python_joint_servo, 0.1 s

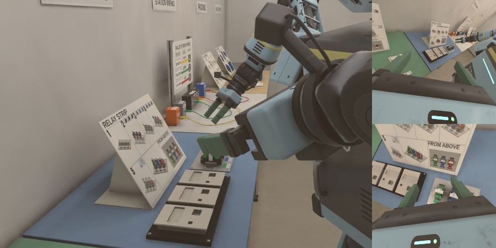R joints 38 140 -96 115 -138 -31 51, 141 -650 194, 69 -3 -73, -6 -100 -1, 80. L joints 65 49 -19 110 -60 76 -11, 417 179 425, 9 -94 -34, -94 -19 29, 110. Torso joints 505. Base. Camera 607 549 542, -28 -92 -28, -95 30 -3
right.servo_j([0.658, 2.441, -1.677, 2.009, -2.413, -0.547, 0.897])
right.gripper.move(0.080)
left.servo_j([1.134, 0.855, -0.331, 1.923, -1.055, 1.334, -0.193])
left.gripper.move(0.110)
torso.move(0.505)
base.move(0.000, 0.000, 0.000)

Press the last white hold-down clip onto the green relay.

finish()
